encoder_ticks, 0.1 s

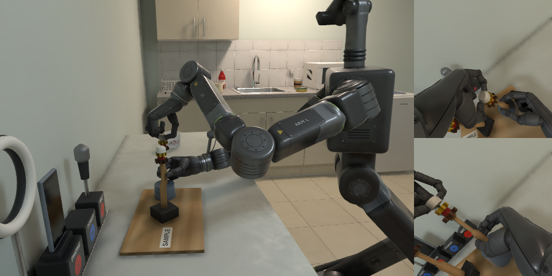R joints 46 -15 -57 56 -36 -12 150, 564 295 88, 16 98 -9, 99 -16 0, 11, tips 16 32 124, 23 58 125, 6 59 125, -10 43 56, -22 42 51. L joints 68 43 -41 100 40 -102 51, 563 301 201, 1 0 -100, -93 -36 -1, 6, tips 8 -32 107, 28 -61 108, 6 -45 70, -10 -41 62, -22 -41 56. Torso joints 269. Base. Camera 146 1078 453, 32 -91 -27, -95 -33 -1
2566,1882,1396,2681,1640,1910,3760,11,16,32,124,23,58,125,6,59,125,-10,43,56,-22,42,51,2826,2542,1586,3182,2506,884,2632,6,8,-32,107,28,-61,108,6,-45,70,-10,-41,62,-22,-41,56,269,0,0,2048

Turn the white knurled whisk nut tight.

2567,1883,1394,2683,1643,1909,3760,0,18,54,116,22,46,121,6,48,120,-10,43,56,-22,42,51,2825,2542,1586,3183,2505,885,2632,4,5,-32,107,30,-61,108,6,-45,69,-10,-41,62,-22,-41,55,269,0,0,2048
